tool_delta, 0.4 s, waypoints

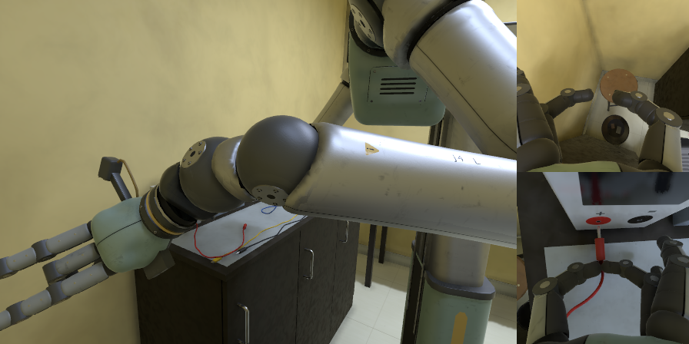R -223 364 911, -28 87 40, 58 -17 79, 0, tips 0 -11 130, 23 76 146, 0 6 132, -23 77 146. L -222 198 322, -78 59 19, 38 20 90, 22, tips 0 21 129, 23 -100 132, 0 -19 131, -23 -100 132. Base. Camera 1270, 0 20 98, 100 -1 0

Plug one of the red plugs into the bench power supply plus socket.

R503500501500500500500t500512492i500500500m500481486r500500500 L500501500500500500499t500500500i500497497m500501500r500497497 B500500500
